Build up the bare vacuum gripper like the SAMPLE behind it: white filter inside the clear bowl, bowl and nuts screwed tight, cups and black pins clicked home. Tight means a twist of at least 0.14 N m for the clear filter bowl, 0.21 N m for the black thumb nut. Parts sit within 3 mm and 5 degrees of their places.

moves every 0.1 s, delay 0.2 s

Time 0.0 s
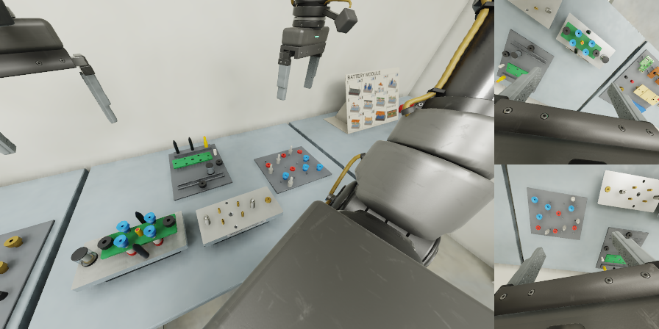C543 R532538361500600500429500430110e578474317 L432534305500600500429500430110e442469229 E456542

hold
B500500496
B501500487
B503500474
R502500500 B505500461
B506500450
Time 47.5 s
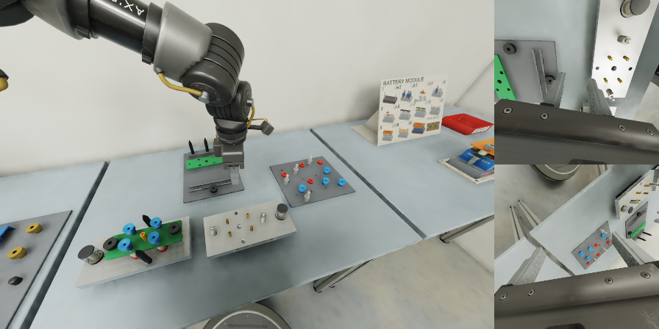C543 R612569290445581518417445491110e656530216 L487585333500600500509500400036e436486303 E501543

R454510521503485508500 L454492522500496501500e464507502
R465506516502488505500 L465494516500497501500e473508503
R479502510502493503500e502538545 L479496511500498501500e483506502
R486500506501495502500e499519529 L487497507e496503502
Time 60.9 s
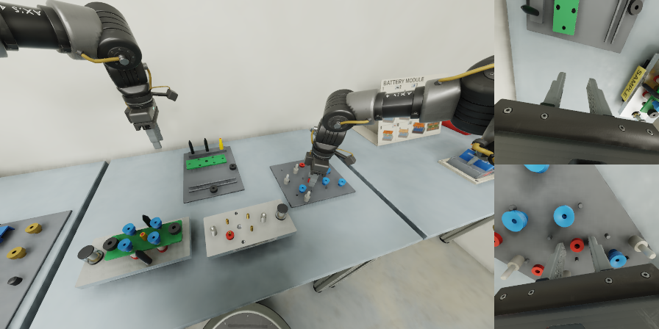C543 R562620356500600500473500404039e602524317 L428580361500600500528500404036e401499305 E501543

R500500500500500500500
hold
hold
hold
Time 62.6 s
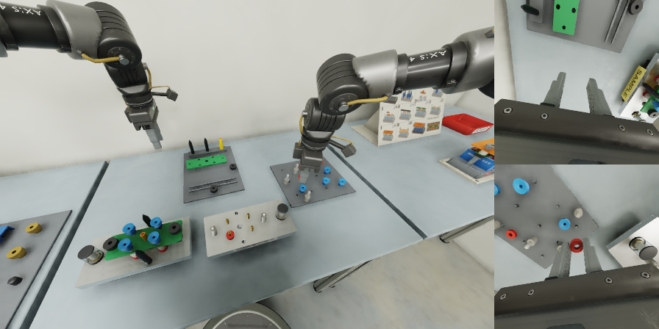C543 R538598334500600500477500403021e593507312 L428580361500600500528500404036e401499305 E501543

R458493462500497500500
R458493462499497500500
R459493462499497501500
R460495463e462490497
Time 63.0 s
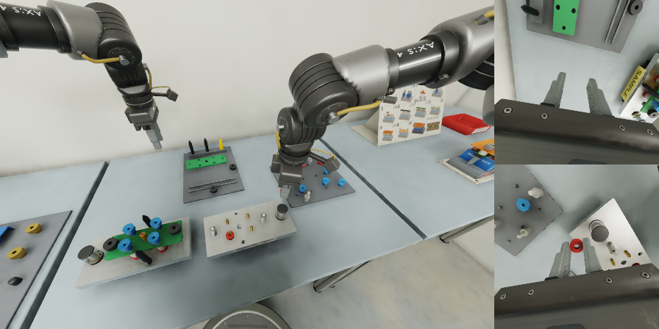C543 R523595320501600501481501402021e580503313 L428580361500600500528500404036e401499305 E501543

R461502464500498500500
R465511468500497500500
R476519479
R489522491499499501500
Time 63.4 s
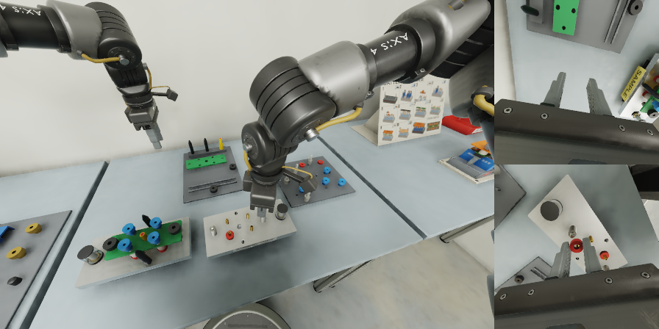C543 R505596304501600501485501401021e563501313 L428580361500600500528500404036e402499305 E501543

R498515498
hold
hold
hold
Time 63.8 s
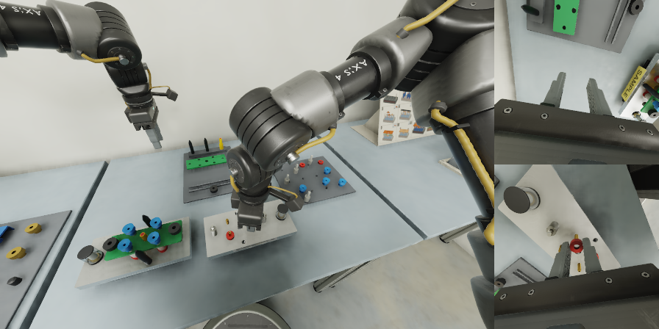C543 R504602302500600500486500401021e558505315 L428580361500600500528500404036e401499304 E501543

R500503500
R501507500
R501510500
R500511500
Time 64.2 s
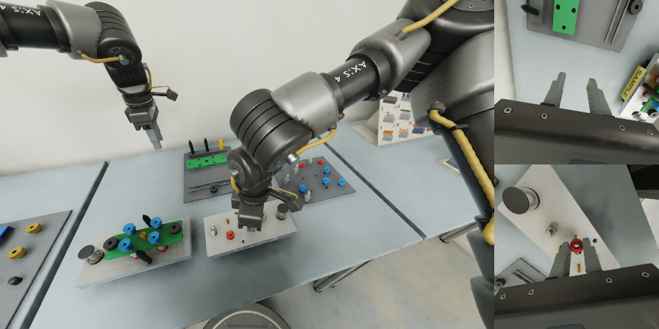C543 R504603302500600500486500401021e558506315 L428580361500600500528500404036e401499305 E501543

R500514499
R500515500
R500511500
hold
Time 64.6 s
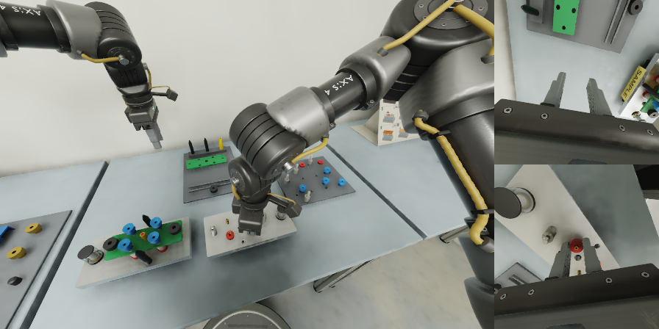C543 R504609302500600500486500401021e557510318 L428580361500600500528500404036e401499305 E501543

hold
hold
R500500500500500500510
R500500500500500500507
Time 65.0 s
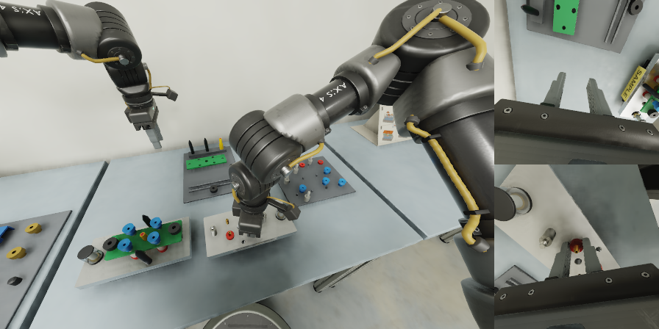C543 R504610302500600500486500401021e556511318 L428580361500600500528500404036e401499305 E501543

hold
hold
hold
hold
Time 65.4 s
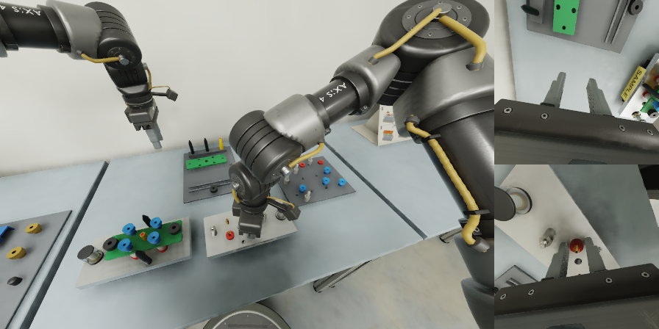C543 R504610302500600500486500401028e556511318 L428580361500600500528500404036e401499305 E501543

R500497500
R500491500
R501483501
R502476502
R507471509e516478488
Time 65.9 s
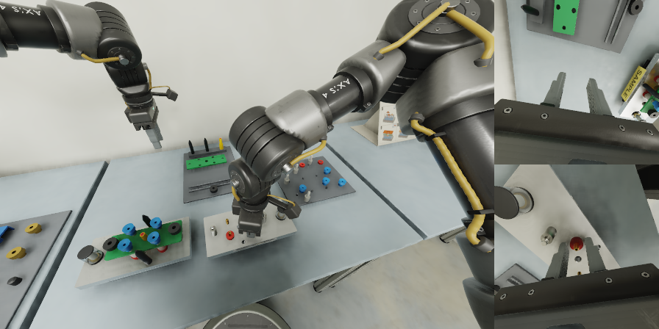C543 R504606303500600500486500401028e558509317 L428580361500600500528500404036e401499305 E501543

R516468521500499500500
R524475533
R530489541500498500500
R533501544500498500500
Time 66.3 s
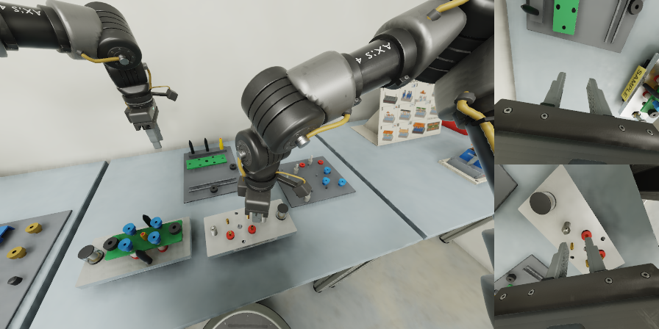C543 R510594311500600500487500401028e568501313 L428580361500600500528500404036e401499305 E501543

R534505545500498499500
R533506545500498499510e522507501
R533505545500498500500e519506500
R533505545501498500500e516507501
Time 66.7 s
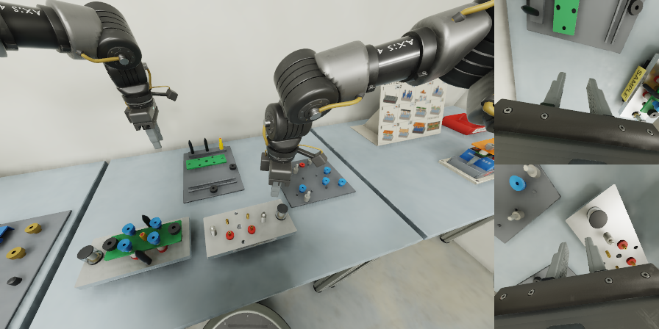C543 R525595332500600499490499400030e580504313 L428580361500600500528500404036e401499305 E501543

R533506546501497500500e512508502
R533506546
R533506546501498499500
R533506545501498499500
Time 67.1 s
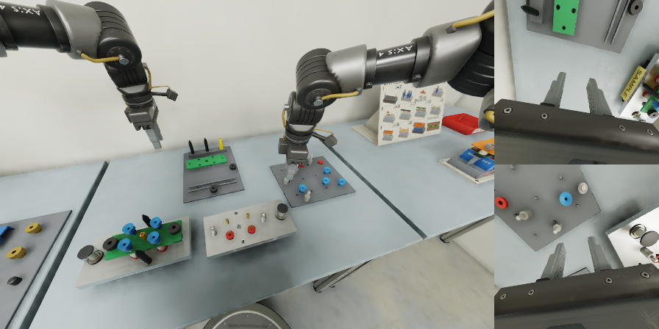C543 R537597349499600499493499400038e586508314 L428580361500600500528500404036e401499305 E501543

R532506545501498500500
R531507545501498500500
R531509544501498499500
R525513535501498499500
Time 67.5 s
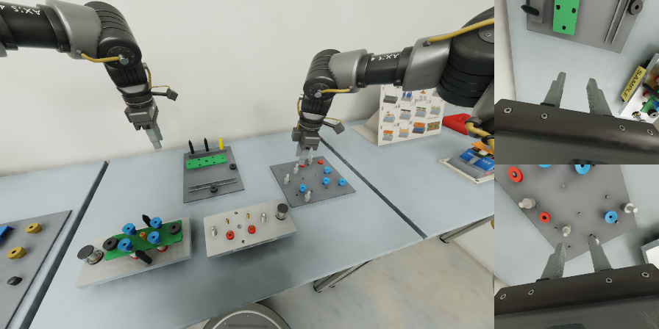C543 R553600370499600499497499400038e585513317 L428580361500600500528500404036e401499305 E501543

R514519521
R505518509
R501510503
hold
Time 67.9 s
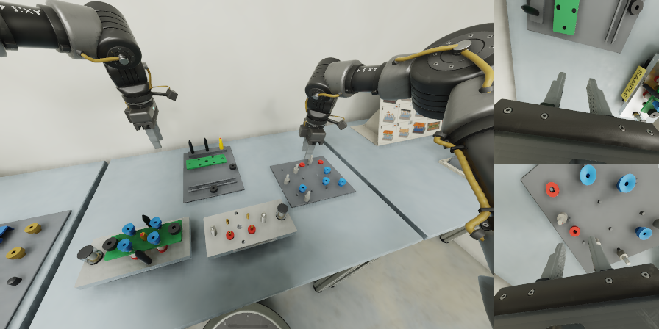C543 R559607378500600500498500400038e581520321 L428580361500600500528500404036e401499305 E501543

hold
hold
R500514500e504513504
R500528500e506525508
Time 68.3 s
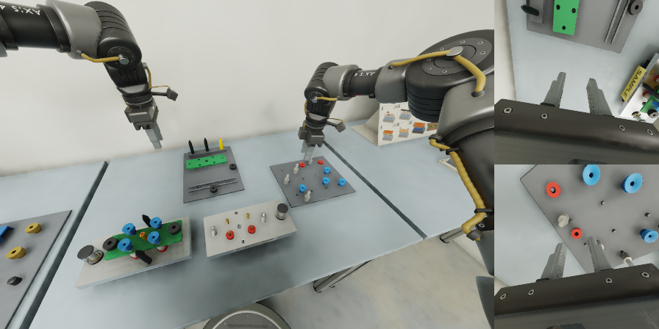C543 R559607378500600500498500400038e581520321 L428580361500600500528500404036e401499305 E501543

R501532500e506525507
R500526501
R500515500
hold
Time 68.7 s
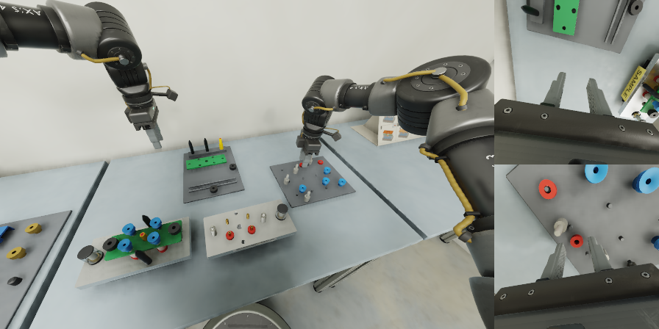C543 R559620378500600500498500400038e583530324 L428580361500600500528500404036e401499305 E501543

hold
hold
hold
hold
R500499500500499500462
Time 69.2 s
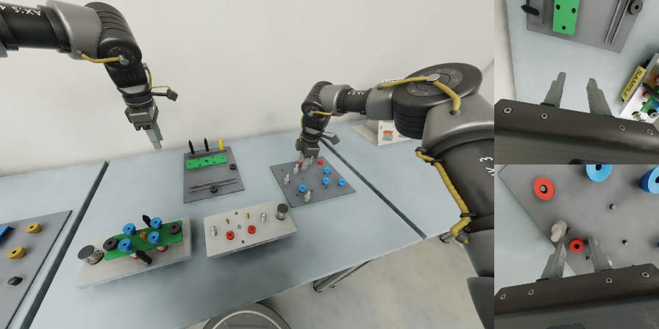C543 R559620378500600500498500400038e583531324 L428580361500600500528500404036e401499305 E501543

hold
R500500500500500500500
hold
hold
hold
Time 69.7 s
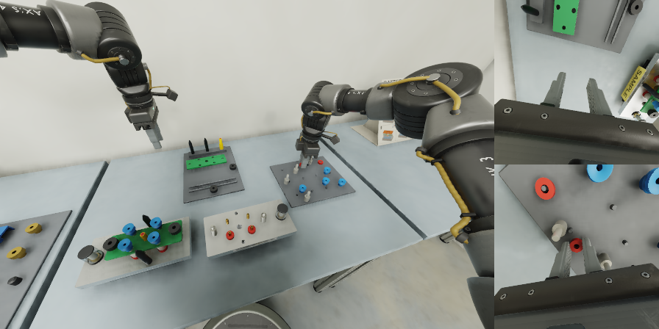C543 R559620379500600500499500400020e583531324 L428580361500600500528500404036e401499305 E501543

R500496500
R500490500
R499481499
R498474497
R492468492500497500500
